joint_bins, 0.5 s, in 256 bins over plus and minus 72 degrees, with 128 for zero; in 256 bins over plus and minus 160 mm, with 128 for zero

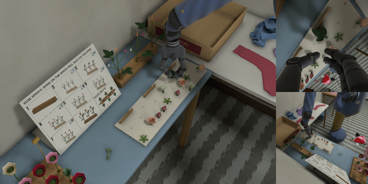R joints 3 131 -68 102 -24 38 -65, 230 -913 95, -4 15 -99, -92 38 9, 11, tips 0 -18 176, 15 16 178, -15 16 178. Torso joints 622. Base. Camera 730 -60 1183, -22 -58 -78, -94 35 0

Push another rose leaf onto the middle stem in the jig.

113 131 127 129 139 126 78 18 128 128 128 128 128 128 128 128 128 128 128 128 128
